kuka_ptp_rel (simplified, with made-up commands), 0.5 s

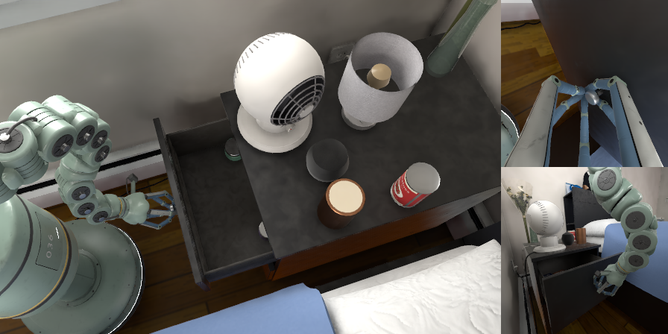R joints -20 33 -13 31 27 -26 96, 407 108 105, 61 7 -79, 34 -92 18, 1, tips 0 -7 187, 8 -3 187, 5 7 189, -3 4 188, -7 -2 187. Torso joints 47. Camera 577 -292 1373, 8 36 -93, 98 -20 0

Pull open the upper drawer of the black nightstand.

PTP_REL {A1 -0.60, A2 0.09, A3 0.09, A4 0.09, A5 0.24, A6 -0.16, A7 0.51}
GRIP(19.0)
SET_thumb({thumb_x 0.0, thumb_y 18.4, thumb_z -9.8})
SET_index({index_x -27.1, index_y 8.3, index_z -16.4})
SET_middle({middle_x -14.9, middle_y -20.5, middle_z -16.2})
SET_ring({ring_x 14.4, ring_y -20.4, ring_z -15.8})
SET_little({little_x 23.7, little_y 7.3, little_z -15.2})
